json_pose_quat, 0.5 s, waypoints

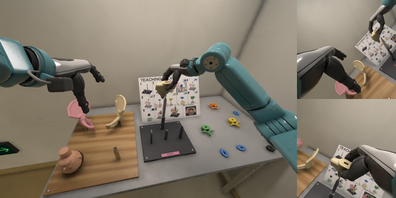R 613 -175 300, 14 42 -90, 99 2 16, 30, tips 16 27 124, 24 71 125, 6 73 125. L 490 100 365, 30 -11 -95, -92 24 -32, 96, tips 15 12 123, 21 -106 124, 4 -106 125. Base. Head -10 35. Camera 190 -15 534, 81 -14 -57, -17 -98 0
{"right": {"position": [0.613, -0.175, 0.300], "rotation": [0.096, -0.670, -0.708, -0.205], "gripper": 0.030, "thumb": [0.016, 0.027, 0.124], "index": [0.024, 0.071, 0.125], "middle": [0.006, 0.073, 0.125]}, "left": {"position": [0.490, 0.100, 0.365], "rotation": [0.088, -0.602, 0.782, -0.138], "gripper": 0.096, "thumb": [0.015, 0.012, 0.123], "index": [0.021, -0.106, 0.124], "middle": [0.004, -0.106, 0.125]}, "base": [0.000, 0.000, 0.000], "head": [-0.175, 0.610]}

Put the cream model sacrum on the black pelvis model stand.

{"right": {"position": [0.601, -0.174, 0.189], "rotation": [0.070, -0.684, -0.699, -0.194], "gripper": 0.016, "thumb": [0.017, 0.045, 0.118], "index": [0.023, 0.062, 0.123], "middle": [0.006, 0.062, 0.122]}, "left": {"position": [0.489, 0.100, 0.366]}, "head": [-0.176, 0.611]}
